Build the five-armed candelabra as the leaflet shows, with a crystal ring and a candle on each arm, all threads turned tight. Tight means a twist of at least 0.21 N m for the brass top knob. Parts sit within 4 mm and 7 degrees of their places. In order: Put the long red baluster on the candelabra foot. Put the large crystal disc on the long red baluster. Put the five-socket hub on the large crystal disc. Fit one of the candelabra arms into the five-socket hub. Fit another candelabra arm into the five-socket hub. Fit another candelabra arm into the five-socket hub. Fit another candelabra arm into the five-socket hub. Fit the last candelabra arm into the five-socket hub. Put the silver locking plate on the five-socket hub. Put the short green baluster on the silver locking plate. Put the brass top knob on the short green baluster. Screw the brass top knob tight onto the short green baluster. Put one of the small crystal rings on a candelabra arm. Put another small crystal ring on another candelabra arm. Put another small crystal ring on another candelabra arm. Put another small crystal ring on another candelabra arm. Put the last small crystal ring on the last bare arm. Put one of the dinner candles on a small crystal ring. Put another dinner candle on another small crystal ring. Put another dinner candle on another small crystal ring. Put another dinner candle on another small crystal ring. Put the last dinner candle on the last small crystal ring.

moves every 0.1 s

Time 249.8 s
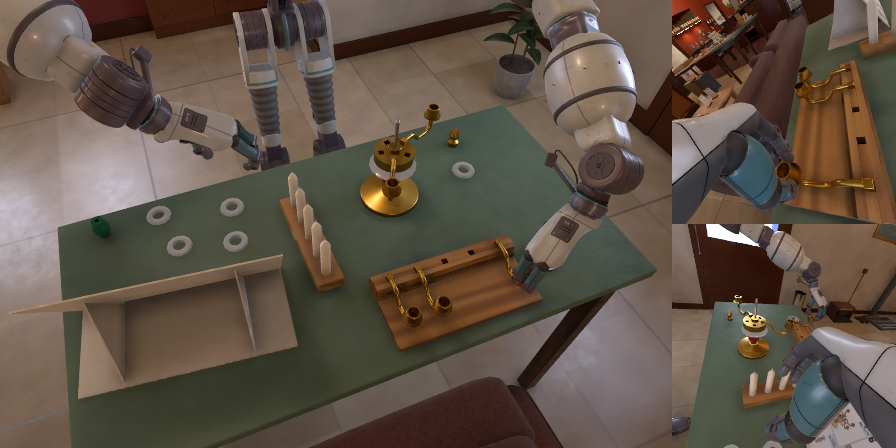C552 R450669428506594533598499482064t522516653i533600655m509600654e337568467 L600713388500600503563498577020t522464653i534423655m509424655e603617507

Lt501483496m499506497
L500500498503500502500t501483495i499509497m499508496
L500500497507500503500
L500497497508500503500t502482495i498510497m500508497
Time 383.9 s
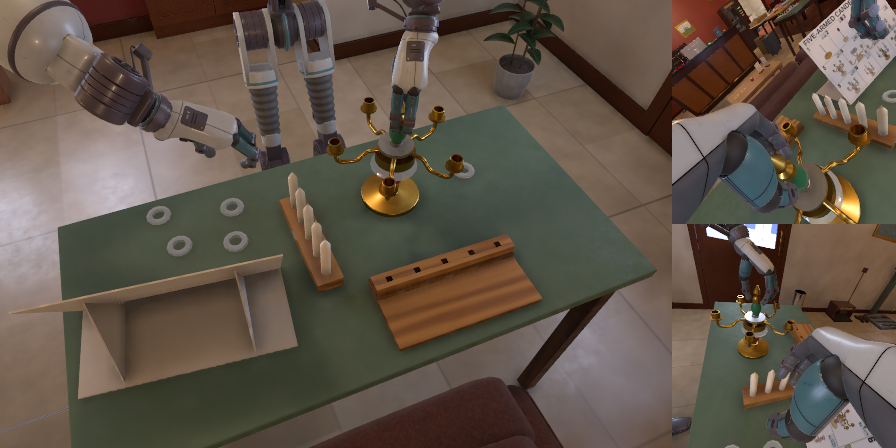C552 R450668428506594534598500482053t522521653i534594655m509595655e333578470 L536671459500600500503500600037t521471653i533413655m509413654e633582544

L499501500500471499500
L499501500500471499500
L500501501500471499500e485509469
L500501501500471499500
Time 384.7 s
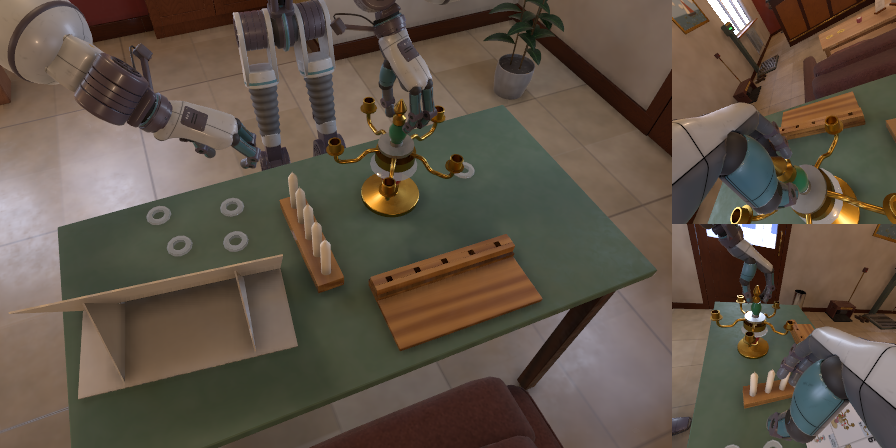C552 R450668428506594534598500482053t522521653i534594655m509595655e333578470 L536671458499600499427500568037t521471653i533413655m509413654e621591522

L499501501502471499500e479507472
L499501500501471499500e477489469
L499500500501471499500e475472467
L499501501502472499500e474466468
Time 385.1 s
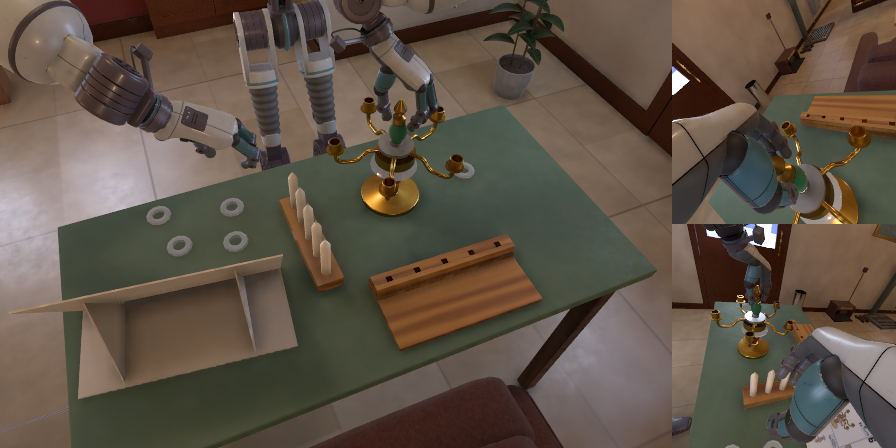C552 R450669428506594534598500482053t522521653i534594655m509595655e333578469 L536672459499600499405500533037t521471653i533413655m509413654e613588510

L499499500502472499500e474464471
L500499500501479499500e480473480
hold
hold
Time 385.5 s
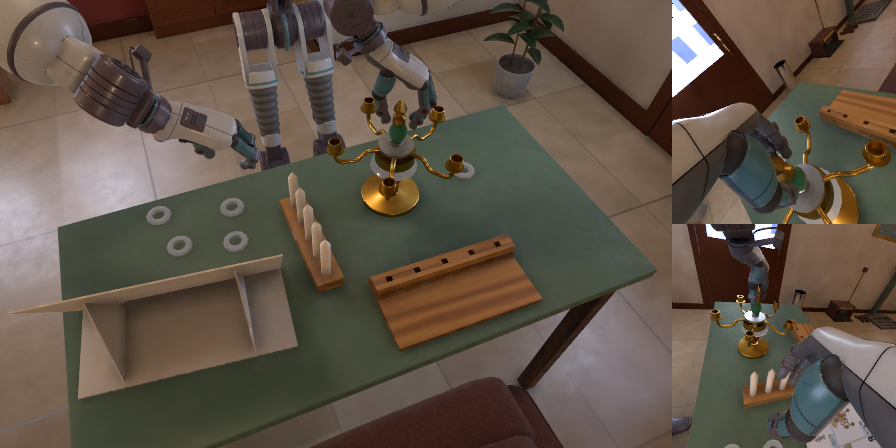C552 R450669428506594534598500482053t522521653i534594655m509595655e333578469 L536672458500600499400500510037t521471653i533413655m509413654e606578503

hold
L500499500501500500500
hold
Lt500497500i500502500m500502500
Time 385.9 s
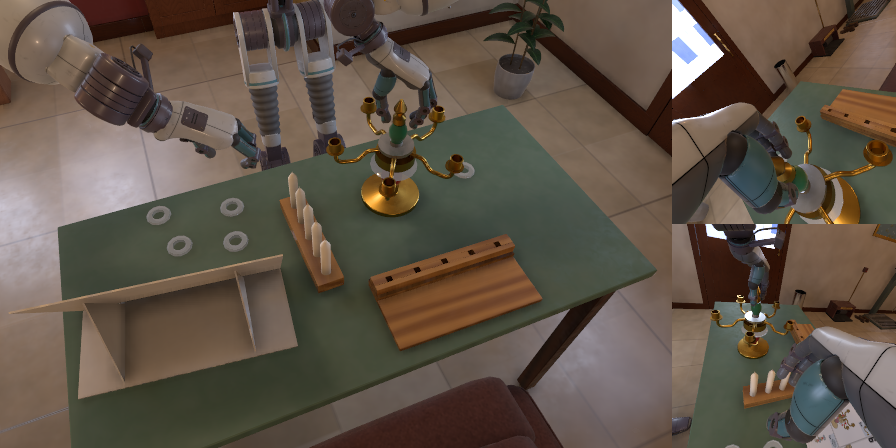C552 R450669428506594534598500482053t522521653i534594655m509595655e333578470 L536671459500600500400500510037t521470653i533413655m509413654e606578502

Lt500495500i500505500m500504500
Lt500495500
Lt500495500i500505500m500504500
Lt500501500i500505500m500504500
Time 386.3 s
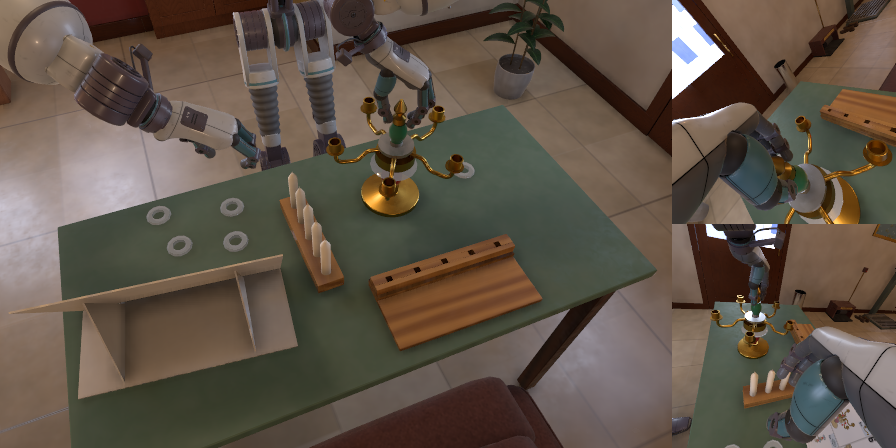C552 R450668428506594534598500482053t522521653i534594655m509595655e333578470 L536671459500600500400500510027t522466654i533419655m509418654e606578502

Lt500501500i500505500m500504501
Li500505500m500504501
Li500505500m500505500
Li500505500m500506500
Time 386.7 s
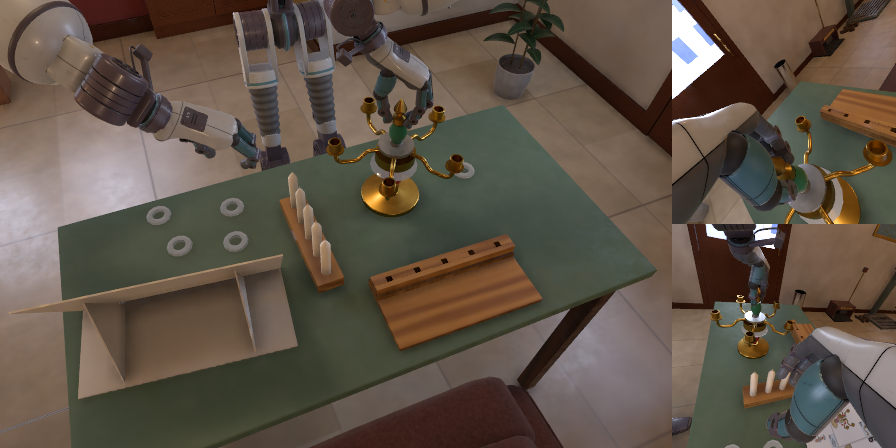C552 R450669428506594534598500482053t522521653i534594655m509595655e333578470 L536671459500600500400500510023t521467654i534425655m509423655e606578502

Li500500499m500506500
Lm500505500
Lt500495499i500503499m500501499
Lt501482496i499510498m500507496
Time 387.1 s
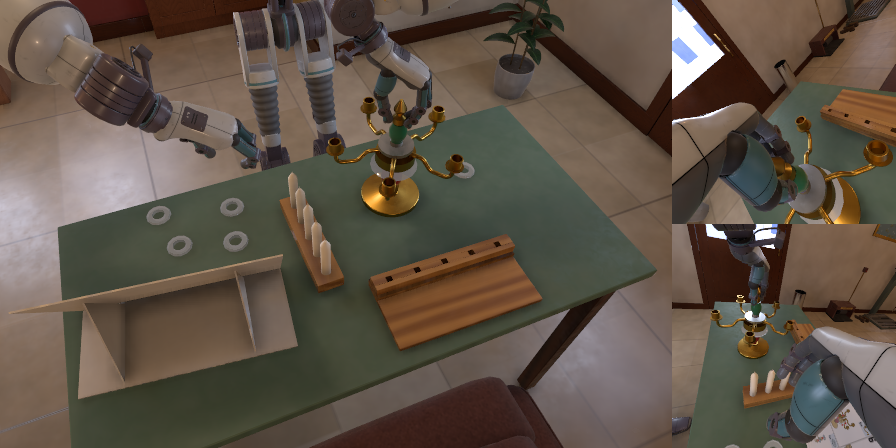C552 R450669428506594534598500482053t522521653i534594655m509595655e333578470 L536671459500600500400500510020t522466653i534426654m509426655e606578502

Lt503470490i498516495m499513493
L500500500500503500500t503469490i497516495m499514493
L500500500500515500500t503469489i497516494m499515493
L500500500500526500500t503469489i496517494e510487511
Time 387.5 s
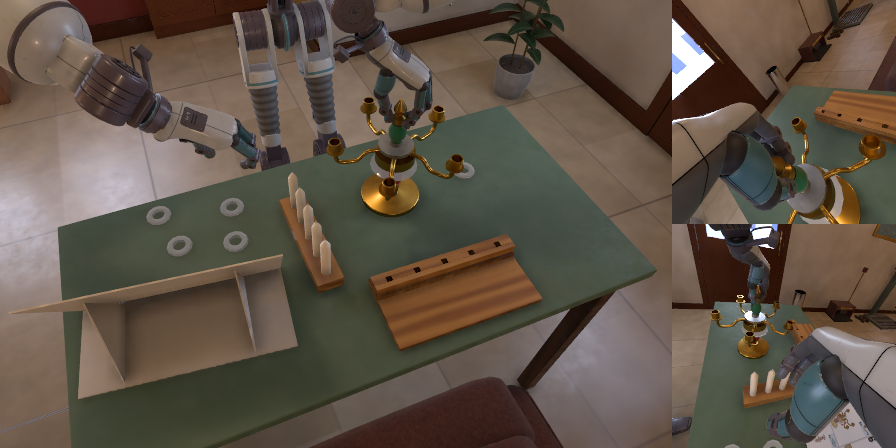C552 R450669428506594534598500482053t522521653i534594655m509595655e333578470 L536671459501600500403500523017t521464653i534427655m509427654e606577503

L500500500500531500500t503467488
L500500500500532500500t504466487i496518493m499516492
L500500501500532500500i497519493e518487522
L501500501500532501500
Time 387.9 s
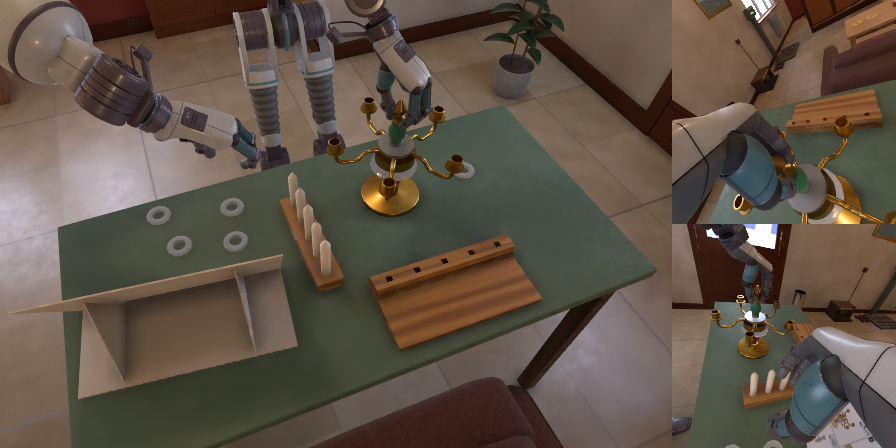C552 R450669428506594534598500482053t522521653i534594655m509595655e333578470 L536671458501600500423501564017t522464653i534426655m510427654e612572510

L500500501500532501500e521488528
L500500501500531501500
L500500501500531501500e521491531
L500500501500532501500
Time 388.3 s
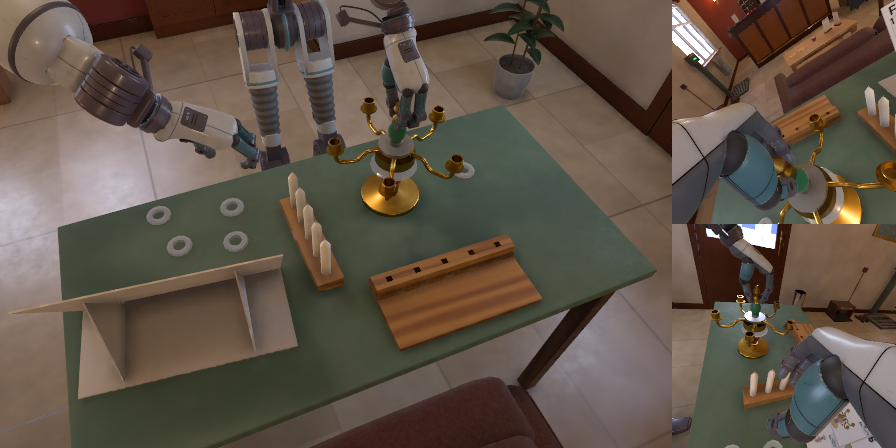C552 R450669428506594534598500482053t522521653i534594655m509595655e333578470 L536671458501600500460500591017t523464653i535427655m510427654e620567521

L501500501500532501500e525508540
L501500501500532501500
L501500502500532501500e521510538
L501500501500531501500e517506533
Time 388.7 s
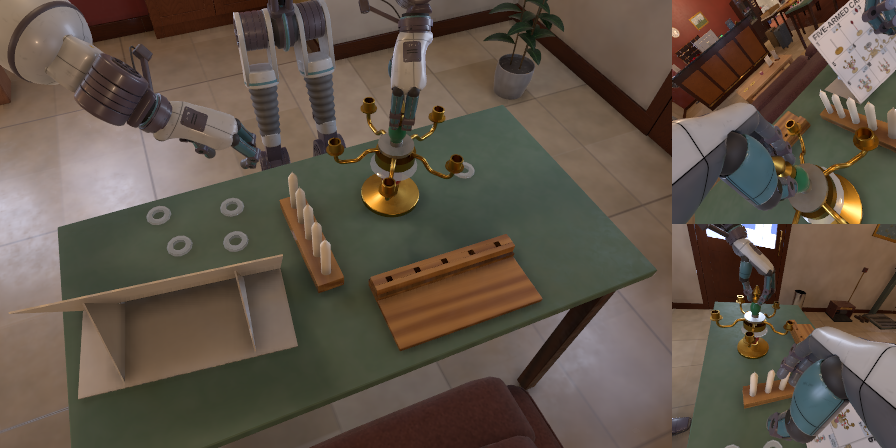C552 R450669428506594534598500482053t522521653i534594655m509595655e333578470 L536671458502600500505500600016t523463653i535426655m510427654e628569536

L501500501501531502500e515507530
L501500502501532501500e511503524
L501500502501532501500e507499516
L501500502501530501500
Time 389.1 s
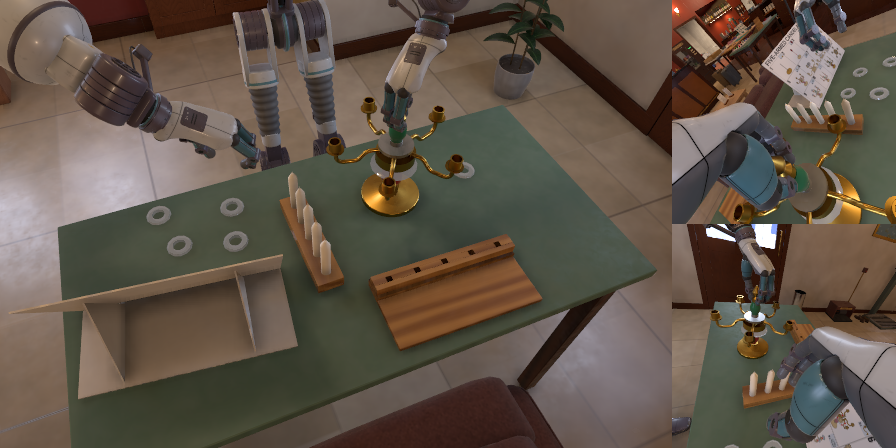C552 R450669428506594534598500482053t522521653i534594655m509595655e333578470 L536672458501600500549500587017t523463653i535426655m510427654e632571545

L501500502501527501500
L501499501501524501500t502467488i496520492
L501499501501522500500e489473487
L502499500501520500500e495493493
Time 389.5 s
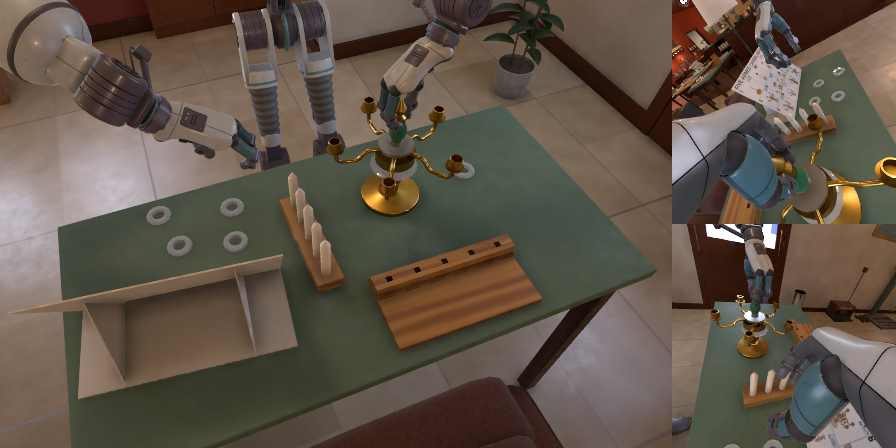C552 R450669428506594534598500482053t522521653i534594655m509595655e333578470 L536672458501600499576500565016t523463653i535426655m510427655e629560541

L502499500501519500500e503515500
L502500501501519500500e508532505
L502500501501523500500e508542504
L503499501501528500500
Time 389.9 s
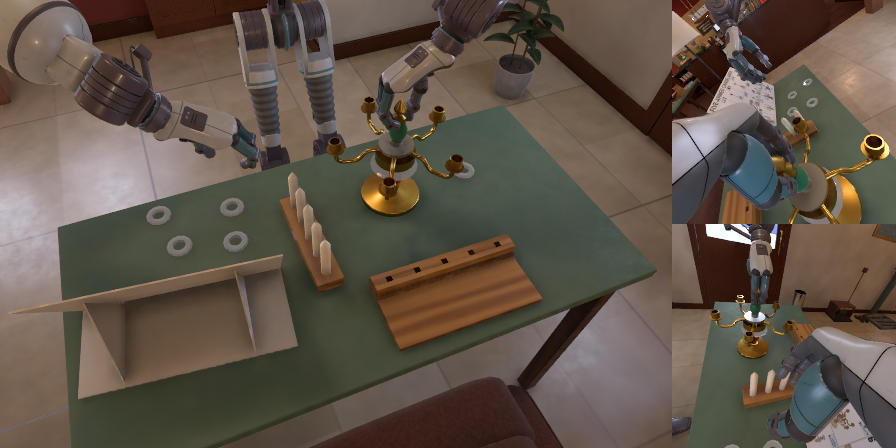C552 R450668428506594534598500482053t522521653i534594655m509595655e333578470 L535672459500600499592500539016t523463653i536426655m510426655e631571542

L502500501501531500500
L502500500501532500500t502468488i495521491
L502500500501532499500e490512478
L502500500501531499500
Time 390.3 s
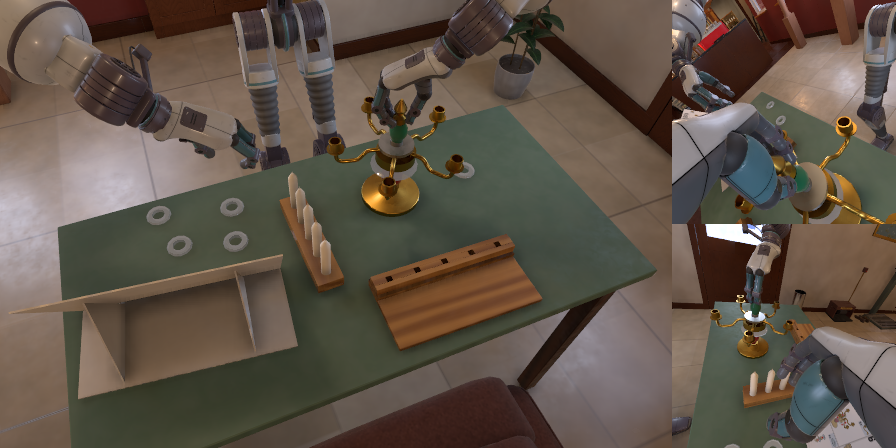C552 R450668428506594534598500482053t522521653i534594655m509595655e333578470 L535672459500600499600500494016t522463653i536427655m510426655e629580536

L502499500501531499500e486505473
L502499500501532499500
L503499500501532499500e483502471
L503499500501532499500
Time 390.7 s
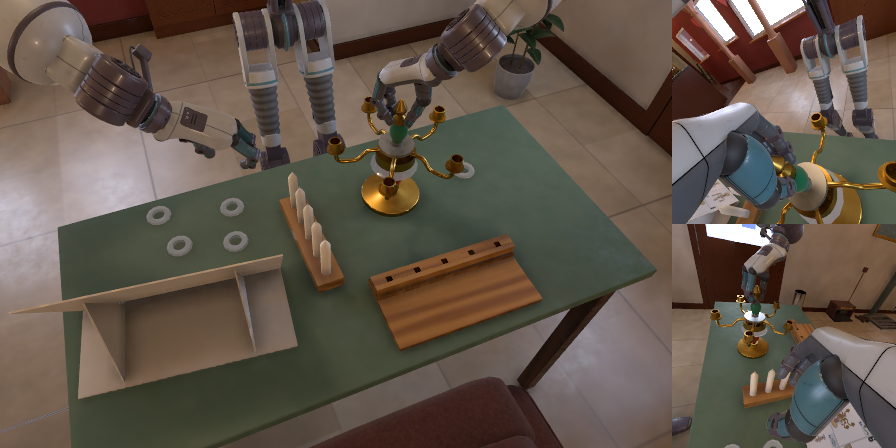C552 R450668428506594534598500482053t522521653i534594655m509595655e333578470 L535672459499600499587500450016t521462653i536427655m510425655e624583526

L502500500501532498500t505469489e480498471
L502500499501532498500
L502499499501531498500e480496473
L502499499501531498500
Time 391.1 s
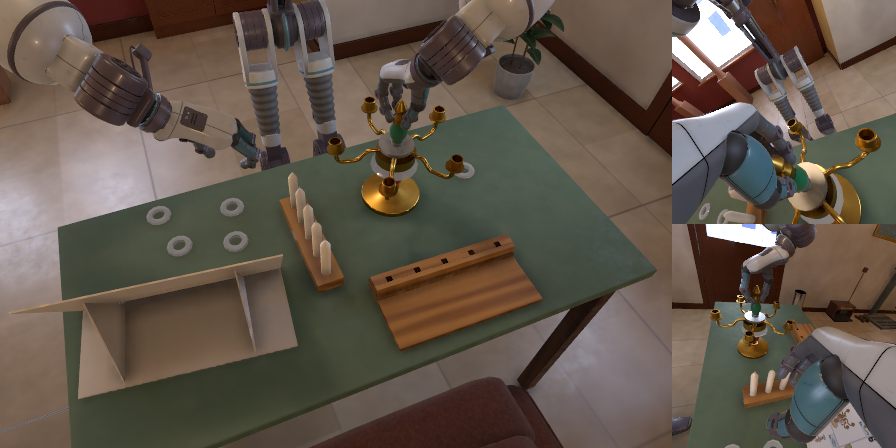C552 R450669428506594534598500482053t522521653i534594655m509595655e333578469 L535672459499600500556500417016t521463653i536427655m510426655e616583515

L502499499500532498500t506468488i494520492e481495476
L502499499500532499500
L502499499500532499500e480487479
L502499499500532499500e479484479
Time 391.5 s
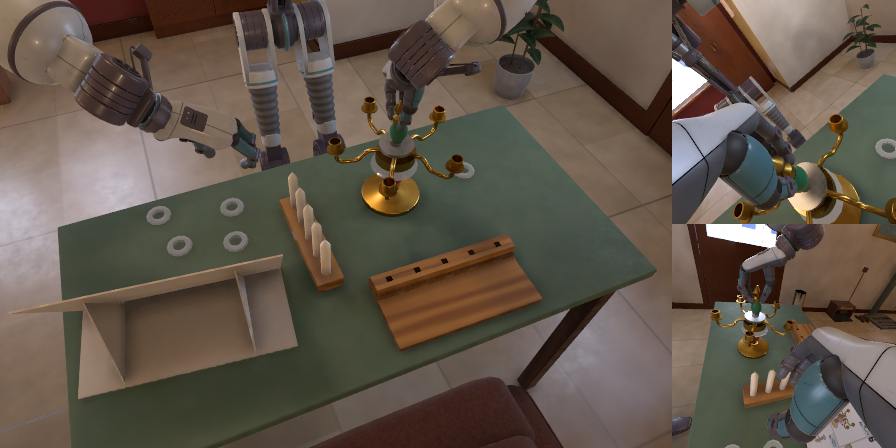C552 R450668428506594534598500482053t522521653i534594655m509595655e333578469 L536671459499600500513500401017t522463653i535426655m510426655e609581506

L502499499500532498500
L502500499500531498500e484492485
L502499498500531499500
L502499498500530499500
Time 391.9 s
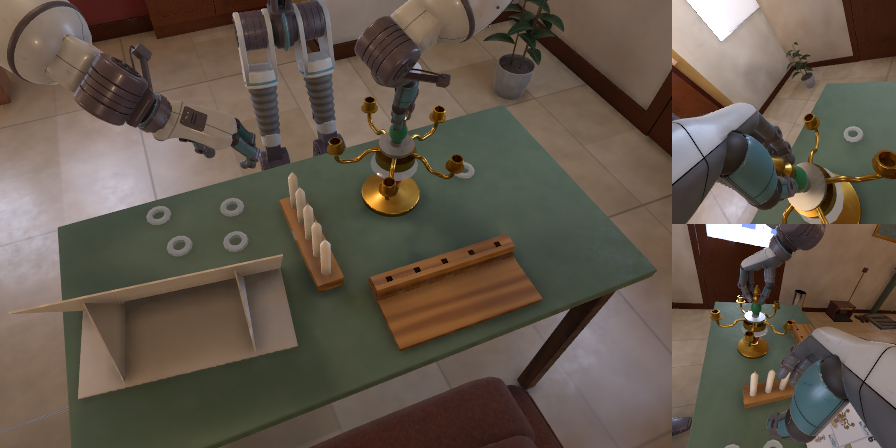C552 R450668428506594534598500482053t522521653i534594655m509595655e333578469 L536672459499600501468501405017t522463653i535426655m510426654e603577499

L501499499499519499500
L501499498499507499500
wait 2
Lt504475492i496516494m498513495
Lt501491498i499506498m499504498
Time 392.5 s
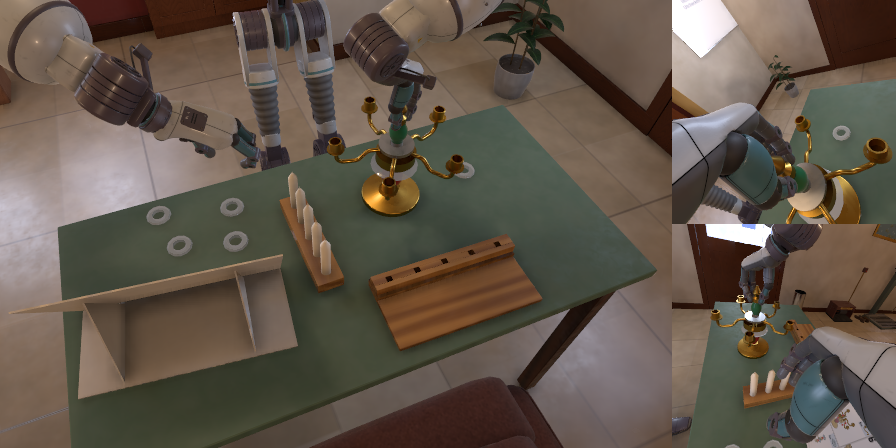C552 R450668428506594534598500482053t522521653i534594655m509595655e333578470 L536672459500600500457500410017t522463653i534426655m510426655e601576498

Lt500501500i501500500m501500500
Li500499500m501499500
Lt501500500
L501500499t501500500i499499500m500500499
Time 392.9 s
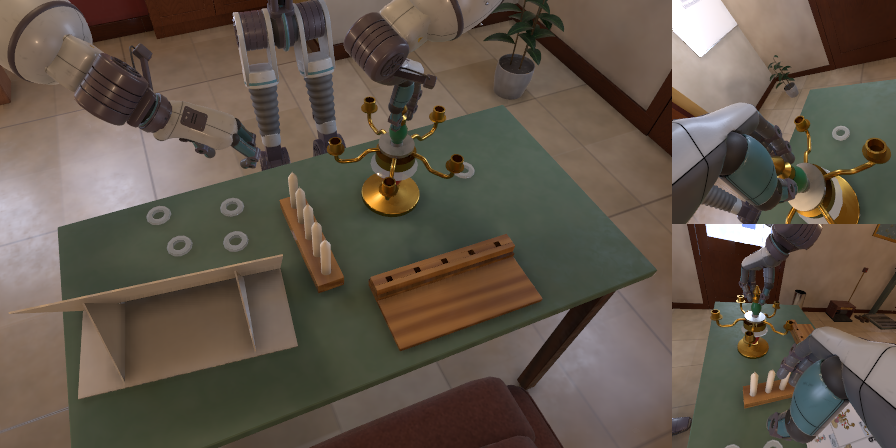C552 R450668428506594534598500482053t522521653i534594655m509595655e333578470 L536671459500600500457500410021t522466653i534424655m510424655e601576498

Lt501503500i500498500m500498499
Lt500506499i500492499m500492499
Lt500508499i500489499m499488499
Lt499504500i499492500
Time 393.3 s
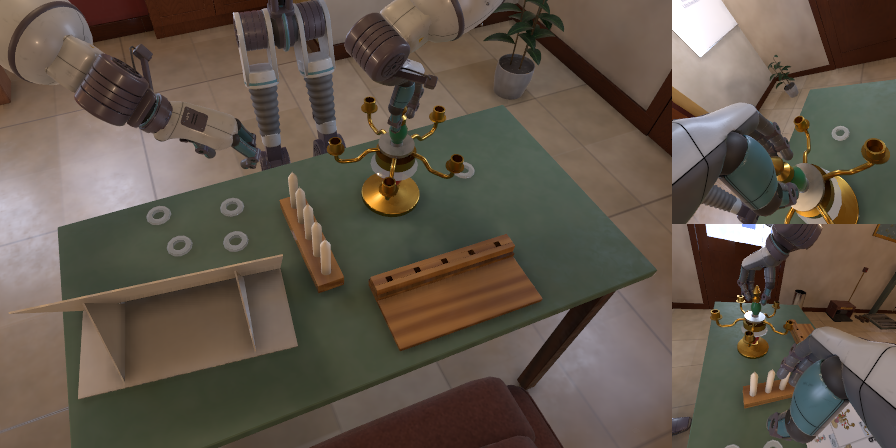C552 R450669428506594534598500482053t522521653i534594655m509595655e333578469 L536671459500600500457500409037t522472653i534415654m510414654e601576498

Lt500500501m499497500
hold
L500500500500498500500e499497499
L500500500500489500500e502499502
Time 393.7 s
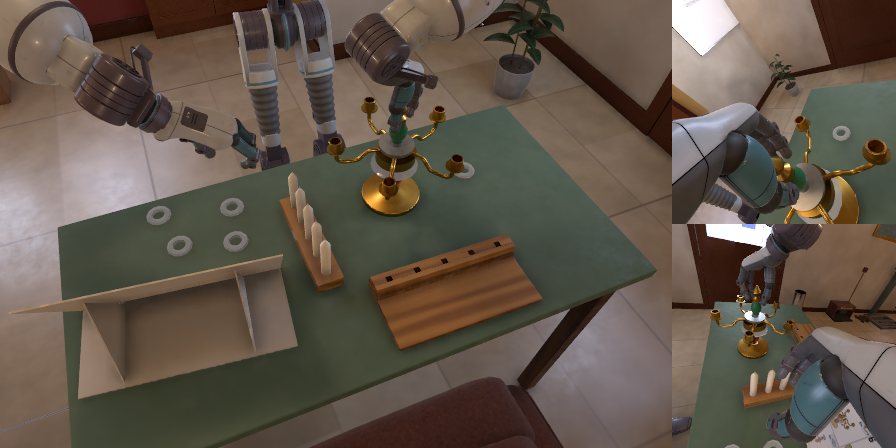C552 R450669428506594534598500482053t522521653i534594655m509595655e333578469 L536671459500600500460500408038t522471654i534413655m509413654e601576498

L500500500500478500500
L501500500500472500500
L501501500500471500500e512506511
L501500500500471501500
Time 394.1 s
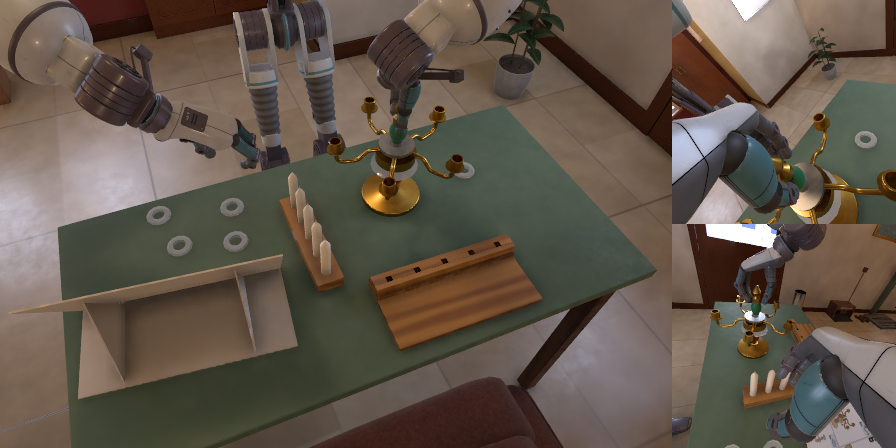C552 R450669428506594534598500482053t522521653i534594655m509595655e333578469 L536672459501600500498500400038t522471654i533413655m509413654e604578501

L500499500500471501500t499500500e515503515
L501500500500471501500
L501499500500471501500
L501500500500471501500e518503519
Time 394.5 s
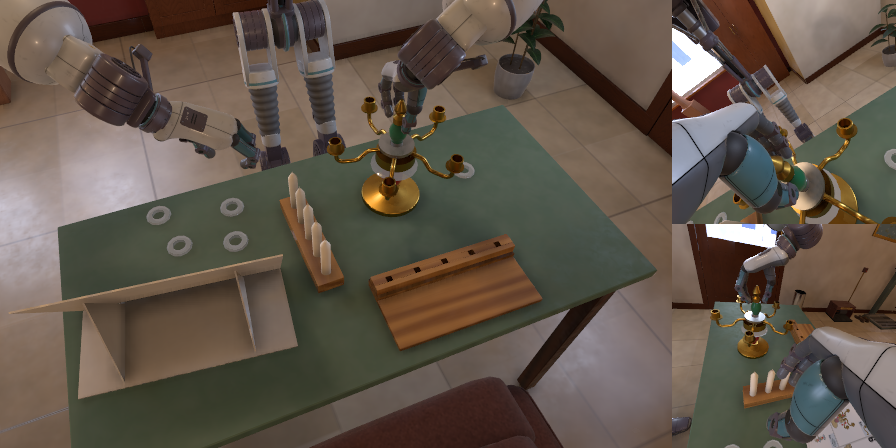C552 R450669428506594534598500482053t522521653i534594655m509595655e333578470 L536671459501600500540500408038t521471654i533413655m509413654e611580508

L501500500500471501500
L501500500500471501500e518501522
L501499500499471501500
L501499501499471501500
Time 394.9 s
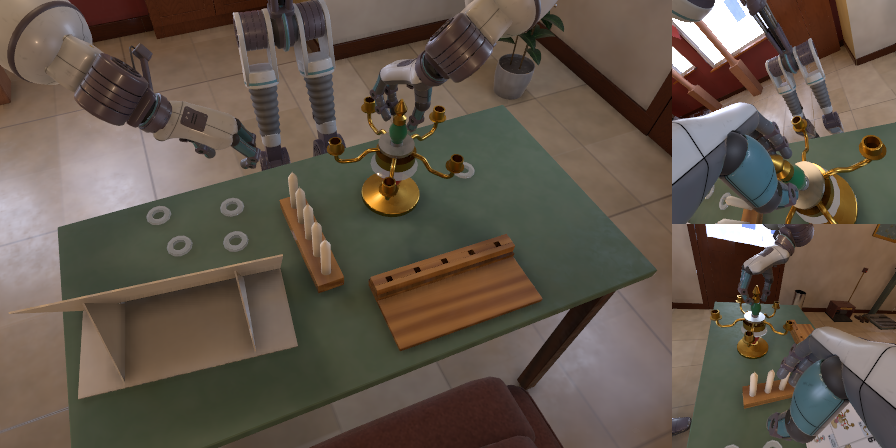C552 R450668428506594534598500482053t522521653i534594655m509595655e333578470 L536671459501600500574499432038t521471654i533413655m509413654e618580516

L500500501500471501500e518500526
L501500500500471501500
L500499500499471501500e516496526
L501501501499471501500
